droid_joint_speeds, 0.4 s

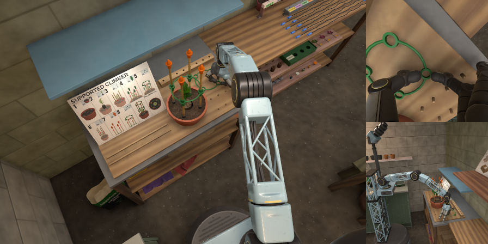R joints 23 73 0 55 0 52 114, 876 -339 860, 1 0 -100, -73 -68 -1, 21, tips 0 -25 158, 30 118 163, 0 19 159, -30 121 161. Torso joints 638. Base. Camera 209 182 2051, 40 -16 -90, -44 -90 -3

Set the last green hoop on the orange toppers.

[0.00, -0.03, 0.00, 0.02, 0.00, 0.01, 0.00, 0.96, 0.000, 0.006, -0.001, 0.000, -0.007, 0.007, 0.000, -0.005, 0.000, 0.000, -0.004, 0.001, 0.000, 0.000, 0.000, 0.000]
